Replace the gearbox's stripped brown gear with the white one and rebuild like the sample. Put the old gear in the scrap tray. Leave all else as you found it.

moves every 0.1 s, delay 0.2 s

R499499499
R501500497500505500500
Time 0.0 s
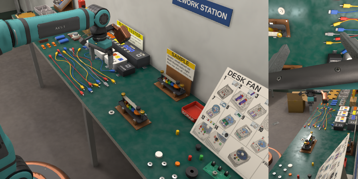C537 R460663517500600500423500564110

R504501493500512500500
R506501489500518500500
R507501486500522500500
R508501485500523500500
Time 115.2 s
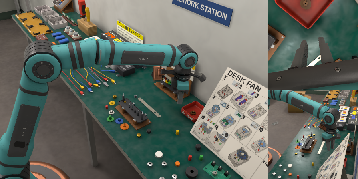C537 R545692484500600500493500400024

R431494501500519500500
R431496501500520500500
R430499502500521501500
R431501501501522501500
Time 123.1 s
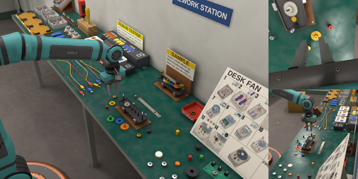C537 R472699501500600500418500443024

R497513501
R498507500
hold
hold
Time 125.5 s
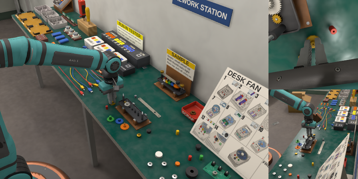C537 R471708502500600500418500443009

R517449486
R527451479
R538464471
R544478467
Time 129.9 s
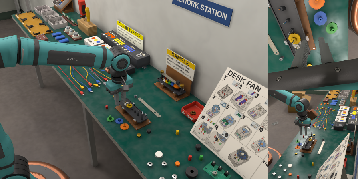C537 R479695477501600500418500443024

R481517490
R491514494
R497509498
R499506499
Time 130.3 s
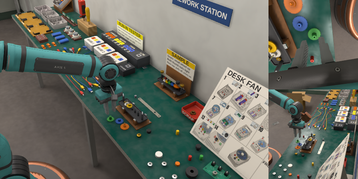C537 R471701473500600500418500443024

hold
hold
hold
R499507500
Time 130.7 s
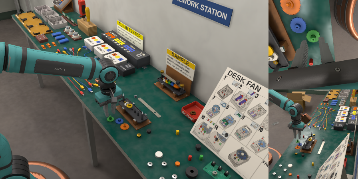C537 R471703473500600500418500443024

R499515500
R499519499
R500516499
R499511499
R499506500
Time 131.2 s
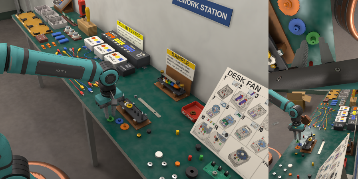C537 R471708473500600500418500443024

hold
R499500500
hold
R499499499500500500476
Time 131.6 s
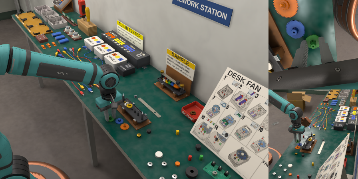C537 R471710473500600500418500443024

hold
hold
hold
hold
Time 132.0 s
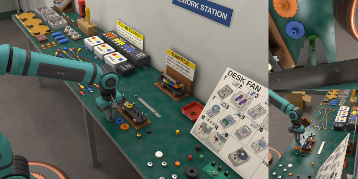C537 R471710473500600500418500443009

R500499500
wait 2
R499499500
R499498500
R502493501
R507487502
R517478505
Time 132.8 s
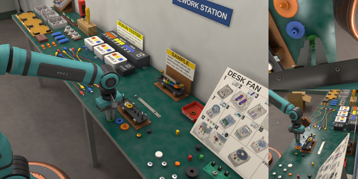C537 R471710473500600500418500443009

R528471509
R538465512
R545463514
R545466514
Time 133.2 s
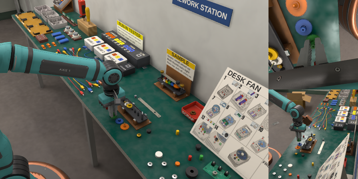C537 R477703475500600500418500443009

R541473513
R531485510
R520494507
R511500503
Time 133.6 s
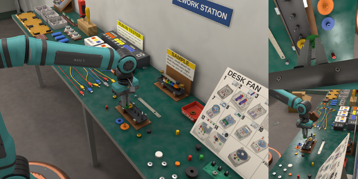C537 R492693480500600500418500443009

R504502501
hold
R499501500
hold
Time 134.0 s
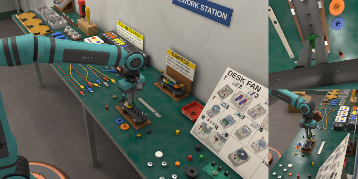C537 R496693481500600500418500443009

hold
hold
R498501500
R498503501
R498504501
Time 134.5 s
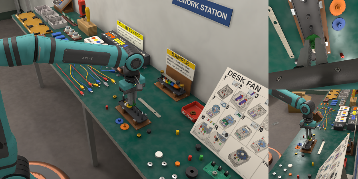C537 R496693481500600500418500443009

R499504500
R499502500
hold
hold
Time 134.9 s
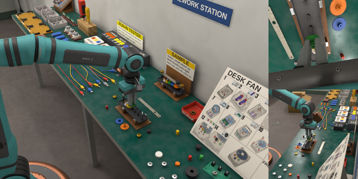C537 R496695481500600500418500443009

hold
R499503500
R499508500
R499511500
R499509500
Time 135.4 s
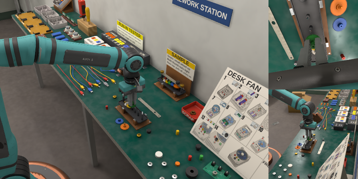C537 R496696481500600500418500443009

R499506500
hold
R499501500
R499500500500500500514
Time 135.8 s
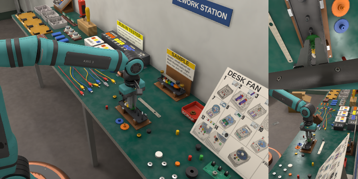C537 R496699481500600500418500443009

hold
hold
hold
hold
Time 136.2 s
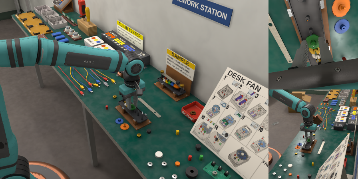C537 R496699481500600500418500443023

hold
R498489499
R498479499
R496468498
R492464495
R485475489
R477492483
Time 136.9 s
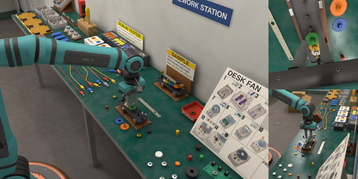C537 R496693481500600500418500443023

R470514478
R467529476
R471534479
R477532483
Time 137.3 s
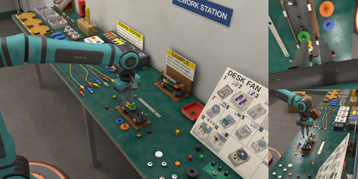C537 R489691475500600500418500443023

R486524490
R492517495
R497511498
R499506499
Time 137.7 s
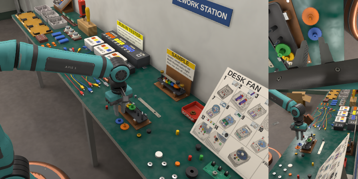C537 R482702470500600500418500443023

hold
R499500500
hold
hold
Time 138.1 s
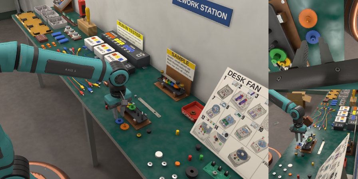C537 R481704470500600500418500443023

R499506500
R499512500
R499515500
R499513500
R499508500
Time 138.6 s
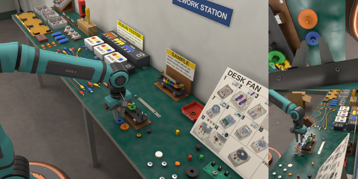C537 R481708470500600500418500443023

R500505500
hold
hold
hold
